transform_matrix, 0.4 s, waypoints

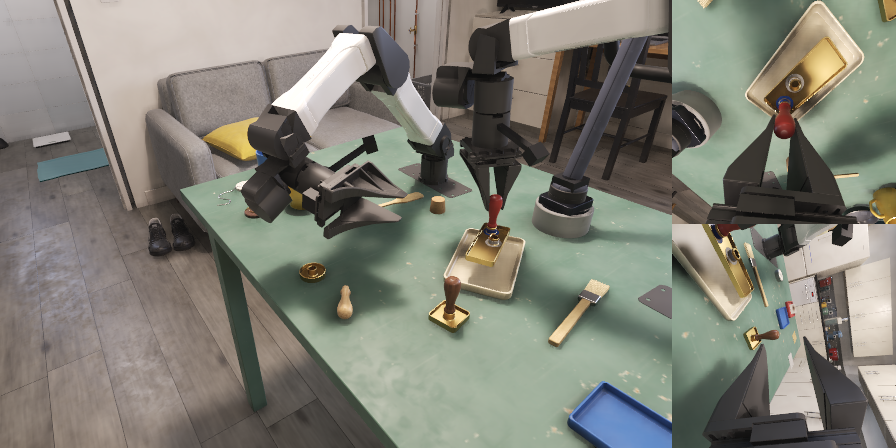R 357 -49 131, -37 90 -23, 0 25 97, 45. L 185 -8 101, -3 5 -100, 88 -47 -5, 21. Camera 713 426 450, -40 -76 -51, -87 49 -5
right matrix: -0.928 0.001 -0.372 0.357 -0.360 0.252 0.898 -0.049 0.094 0.968 -0.233 0.131; gripper: 0.045
left matrix: 0.468 0.883 -0.027 0.185 0.883 -0.467 0.053 -0.008 0.035 -0.049 -0.998 0.101; gripper: 0.021

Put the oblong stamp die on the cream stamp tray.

left matrix: 0.472 0.881 0.012 0.180 0.880 -0.472 0.059 -0.008 0.057 -0.017 -0.998 0.072; gripper: 0.011
